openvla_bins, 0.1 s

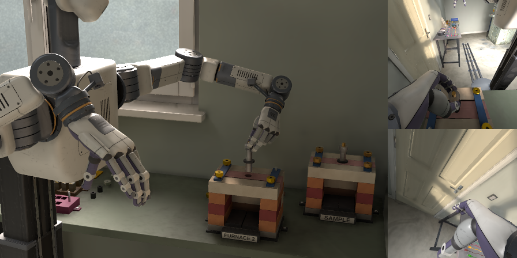R -138 105 1016, -1 95 30, 91 13 -39, 96, tips 15 -12 123, 21 106 124, 4 106 125, -13 107 122, -28 104 102. L 182 52 1875, -50 83 23, -5 -30 95, 23, tips 15 -28 124, 23 -67 125, 5 -66 125, -10 -43 56, -22 -42 51. Base. Camera 896, 0 -95 -30

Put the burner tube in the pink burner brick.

128 128 128 128 128 128 255 128 128 128 128 128 128 128 128 128 128 128 128 128 128 128 128 128 128 127 129 128 23 128 128 128 128 128 128 128 128 128 128 128 128 128 128 128 128 128 128
